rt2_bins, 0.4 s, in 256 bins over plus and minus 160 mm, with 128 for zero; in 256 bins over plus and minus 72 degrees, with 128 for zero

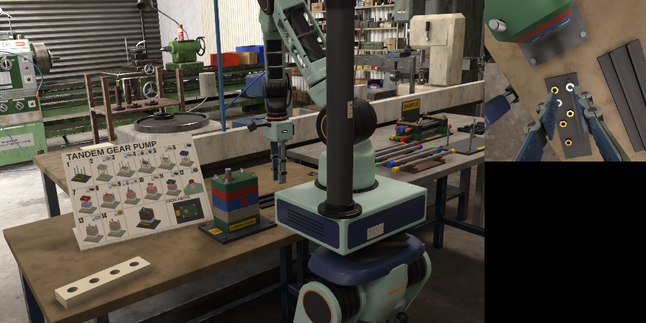R 417 -105 141, 0 0 -100, 98 -22 0, 27. Base. Camera -723 800 608, 80 -54 -27, -57 -82 -5

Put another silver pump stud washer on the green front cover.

0 129 115 78 128 128 123 205 128 128 128
